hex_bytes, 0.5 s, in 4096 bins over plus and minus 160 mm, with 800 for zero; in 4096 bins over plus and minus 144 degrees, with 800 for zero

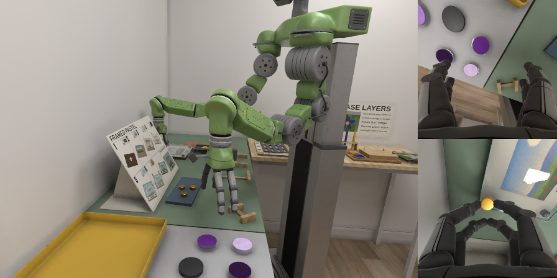R -261 428 1350, 2 100 -7, 99 -1 13, 20, tips 18 -17 146, 18 18 146, -18 6 143, -18 -7 142. L 37 339 657, 0 100 0, -32 0 95, 126, tips 18 74 147, 18 -74 147, -18 -74 147, -18 74 147. Base. Camera 478, 1 26 97, 100 -4 0

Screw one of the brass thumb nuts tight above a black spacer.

8717427FF83F800B3BF57800800800800800800800800800800800800800800800800800800000800800800800800800800800800800800800800800800
